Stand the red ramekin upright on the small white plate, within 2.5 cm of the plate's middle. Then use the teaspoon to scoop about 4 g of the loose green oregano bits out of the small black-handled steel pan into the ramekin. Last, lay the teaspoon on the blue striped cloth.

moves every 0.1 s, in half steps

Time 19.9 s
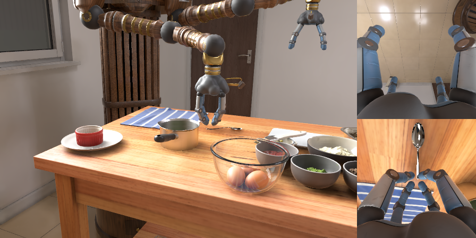C516 R535586531499600500418500443021t500479679i520500678m500521678r479500679e493502627 L675518659500600500407500463195t500610679i610500679m500390679r390500679e577469628

R496528501e491512483
R499516501e491512489
R497510503
hold
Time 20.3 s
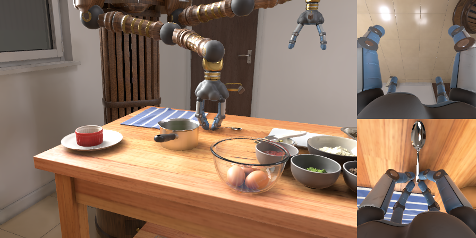C516 R535589531500600500418500443021t500480678i520500678m500521678r479500678e493504627 L675518659500600500407500463195t500610679i610500679m500390679r390500679e577469628

Rt500499501
Ri500500501m500500501
Rt500501501i499500501m500498501r502500501
R496506501t500504501i496500501m500496501r504500501
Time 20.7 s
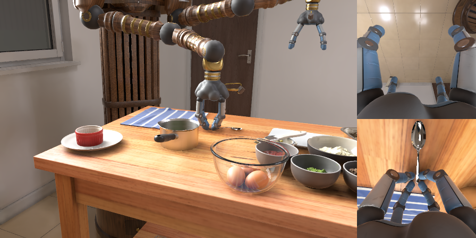C516 R535589531500600500418500443021t500480678i520500678m500521679r479500678e493504627 L675518659500600500407500463195t500610679i610500679m500390679r390500679e577469628

R496504501i495500500m500495500
Rt500505500i494500500m500494500r506500500
Rt500506500i494500500m500494500r506500500
Rt500506500i495500500m500494500r506500500
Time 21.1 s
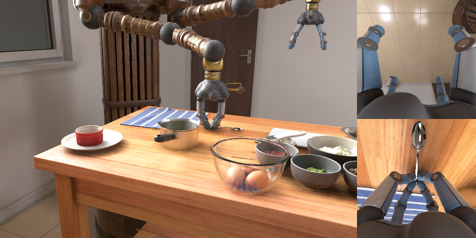C516 R535589531500600500418500443009t500486679i514500679m500514679r485500679e493503627 L675518659500600500407500463195t500610679i610500679m500390679r390500679e577469628

Rt500506500i494500500m500494500r506500500
Rt500506499i494500499m500494499r506500499
Rt500504499
Rt500513493i483500490m500482490r518500490
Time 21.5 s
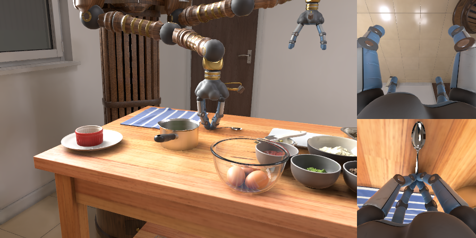C516 R535589531500600500418500443003t500489681i512500681m500512681r488500681e493503627 L675518659500600500407500463195t500610679i610500679m500390679r390500679e577469628

Rt500523486i469500479m500469479r531500479
Rt500529480i460500469m500460469r540500469
Rt500528480
hold
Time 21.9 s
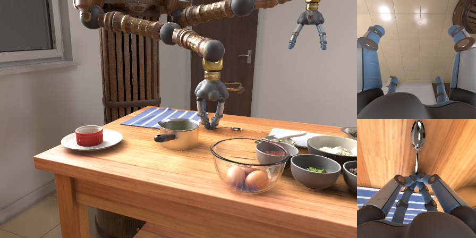C516 R534589531500600500418500443000t500492679i510501680m500510680r490500680e493503627 L675518659500600500407500463195t500610679i610500679m500390679r390500679e577469628

hold
R497486503
R497460503
R499428501
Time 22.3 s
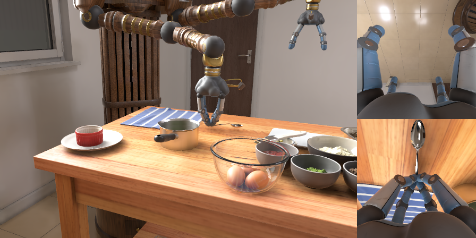C516 R535584531500600500418500443000t500492679i510501680m500510680r490500680e493502628 L675518659500600500407500463195t500610679i610500679m500390679r390500679e577469628

R494408500500498500500e504454493
R483404489501492501500e497450480
R467410470501484504500e489456460
R450434448501474507500
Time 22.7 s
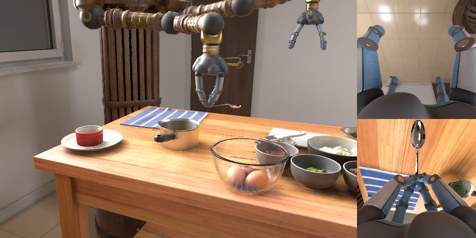C516 R530564527498600500424498436000t500492679i510501680m500510680r490500680e494491626 L675518659500600500407500463195t500610679i610500679m500390679r390500679e577469628

R438460432501466510500
R429480424500462511500
R429488421500460511500e456498417
R432488421499460510500
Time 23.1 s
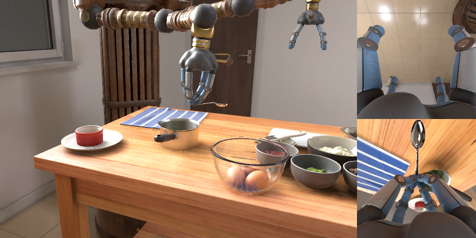C516 R515559509489599499446493416000t500492679i510501680m500510680r490500680e487490611 L675518658500600500407500463195t500610679i610500679m500390679r390500679e577469628

R435488421497458508500
R435490421496456510500
R435488418494454511500
R436488420493454510500e452498441
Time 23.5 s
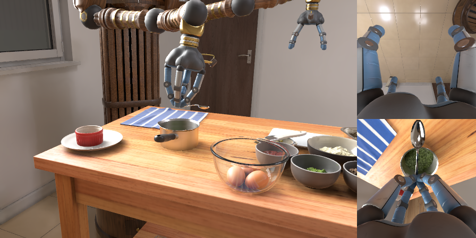C516 R503557493483598492475488404000t500492679i510501680m500510680r490500680e478490597 L675518659500600500407500463195t500610679i610500679m500390679r390500679e577469628

R440490424492454509500e459496451
R450488436492460506500
R462490453493470504500
R479494479494484503500
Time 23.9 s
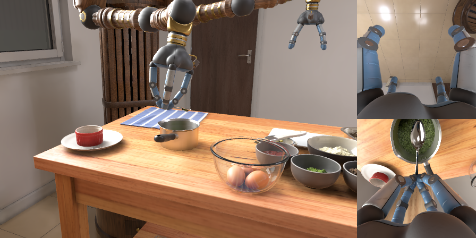C516 R492555476482597482507483402000t500492679i510501680m500510680r490500680e472489590 L675518659500600500407500463195t500610679i610500679m500390679r390500679e577469628

R491498494
hold
hold
hold
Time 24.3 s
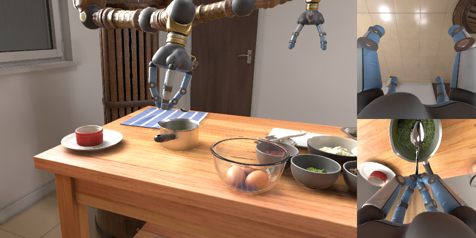C516 R492555476482596481507482402000t500492679i510501680m500510680r490500680e472490590 L675518659500600500407500463195t500610679i610500679m500390679r390500679e578469628

hold
R494498506
hold
hold
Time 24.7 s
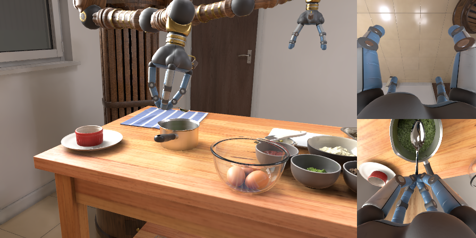C516 R492555476482596481507482402000t500492679i510501680m500510680r490500680e473490591 L675518659500600500407500463195t500610679i610500679m500390679r390500679e577469628

hold
hold
R492496506490500510500
R489496511479500521500
R494496514475500526500
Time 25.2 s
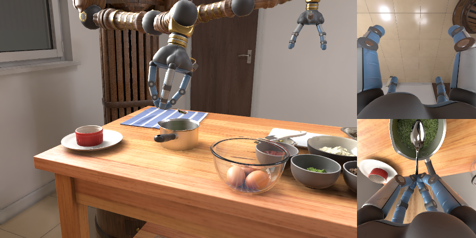C516 R490555476477594476508477403000t500492679i510501680m500510680r490500680e477494596 L675518659500600500407500463195t500610679i610500679m500390679r390500679e577469628

R494498514473500527500
R493500516473500527500
R493502516473500524500e519554544
R494508514475500526500e509556540
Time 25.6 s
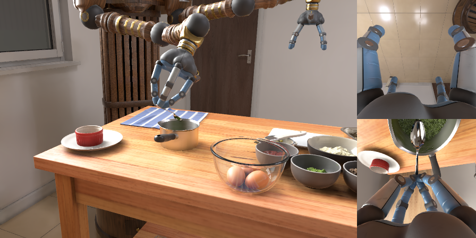C516 R489555479459581458514461409000t500492679i510501680m500510680r490500680e484505609 L675518659500600500407500463195t500610679i610500679m500390679r390500679e577469628

R496516516475500526500e502562533
R497538514479500521500e493562521
R500554511486500514500
R500554508492500509500
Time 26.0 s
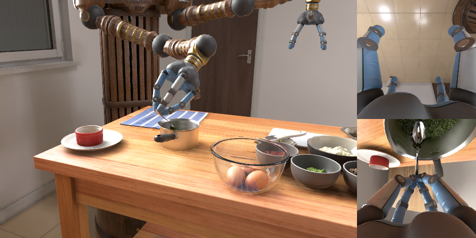C516 R489562481447565446522449417000t500492679i510501680m500510680r490500680e484519616 L675518659500600500407500463195t500610679i610500679m500390679r390500679e577469628

R501540507
R504524510507498493500
R506516511516500484500i462499470
R507512513517500483500t500522486i469499478m500468477r532499477
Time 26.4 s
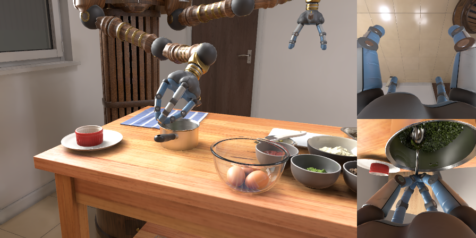C516 R490569483450569448520451415000t500492679i510501679m500510680r490501680e483520616 L675518659500600500407500463195t500610679i610500679m500390679r390500679e577469628

R509512514516500484500t500519488i472499481m500471480r529499480
R510512516516500484500
R507512513517500483500t500520487
R497500503517500483500e496460467
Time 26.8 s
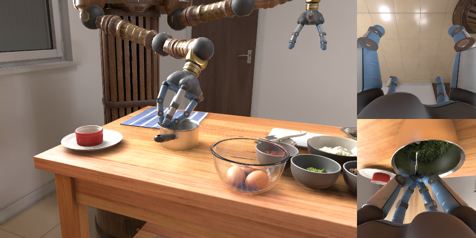C516 R493572486459581457515460410000t500492679i510501680m500510680r490501680e484515614 L675518659500600500407500463195t500610679i610500679m500390679r390500679e577469628

R487488493518500482500i471499480
R483482486521500479500t500521486i470499478m500469478r531500478
R477484483525500474500t500522485i468499477m500468476r532500477
R477484483527500473500t500525483i465499473m500464473r536500473
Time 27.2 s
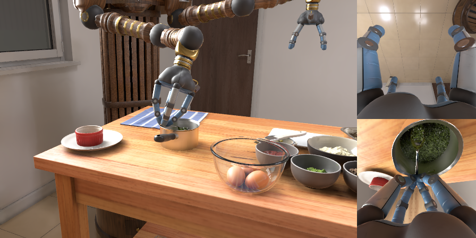C516 R491571483472592471510473404000t500492679i510501680m500510680r490500680e481504605 L675518659500600500407500463195t500610679i610500679m500390679r390500679e577469628

R477480483527500473500t500527481i462499470m500461470r539500470
R477468483528500472500
R473458485525500474500
R453458487516500484500
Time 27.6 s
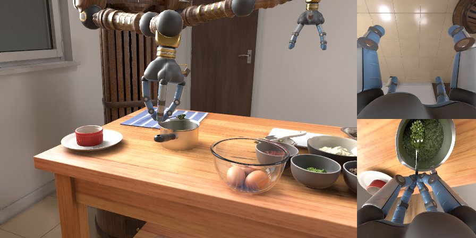C516 R487565480491599491506491401000t500492679i510501680m500510680r490500680e471493590 L675518659500600500407500463195t500610679i610500679m500390679r390500679e577469628

R431466490e477476475
R414480493e487488484
R404492492e484502484
R395500489e479506479
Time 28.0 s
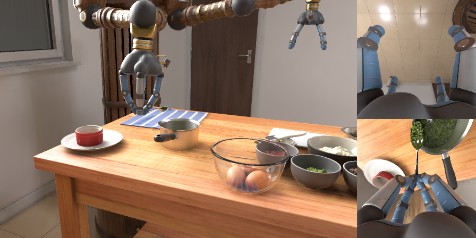C516 R470560478494600493506493400000t500492679i510501680m500510680r490500680e470490588 L675518659500600500407500463195t500610679i610500679m500390679r390500679e578469629

R394500488e474508477
R395498489e473506476
R398498492500500503500e473506476
R398498492e469506472
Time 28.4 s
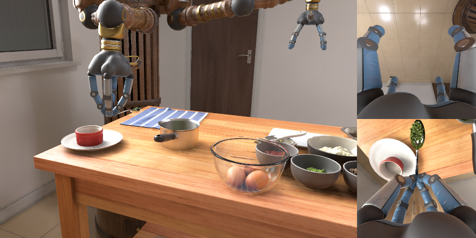C516 R447561475494600493506493400000t500492679i510501680m500510680r490500680e466490584 L675518659500600500407500463195t500610679i610500679m500390679r390500679e578469628

R400496490e465504470
R398498489499500501500e462506468
R398500489e460506469
R400504490e457506469
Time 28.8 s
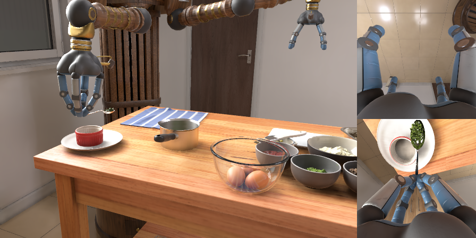C516 R428560472493599492506493400000t500492679i510501680m500510680r490500680e459490578 L675518659500600500407500463195t500610679i610500679m500390679r390500679e578469629

R409506492e456508468
R445502496
hold
hold
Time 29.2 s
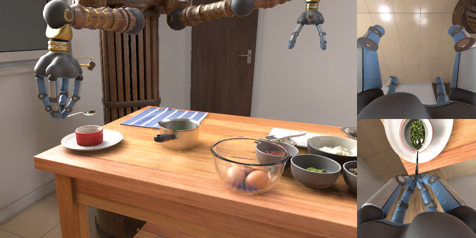C516 R412561470493599492506493400000t500492679i510501680m500510680r490500680e454491574 L675518659500600500407500463195t500610679i610500679m500390679r390500679e578469629

R500498503
hold
hold
R497500500
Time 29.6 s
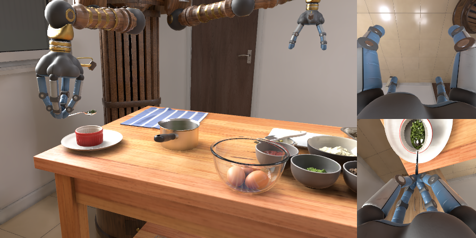C516 R413561471493599492506493400000t500492679i510501680m500510680r490500680e454491574 L675518659500600500407500463195t500610679i610500679m500390679r390500679e578469629

R497500500
R497500500
hold
hold
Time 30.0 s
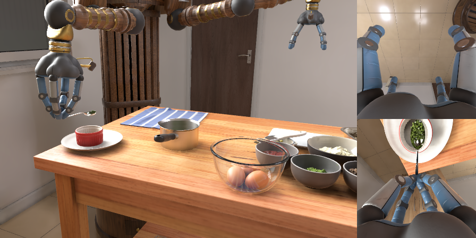C516 R413562470493599492506493400000t500492679i510501680m500510680r490500680e454491574 L675518659500600500407500463195t500610679i610500679m500390679r390500679e578469629

hold
R499492507486500514500
R500486511470500530500
R506482517463500534500e584558580
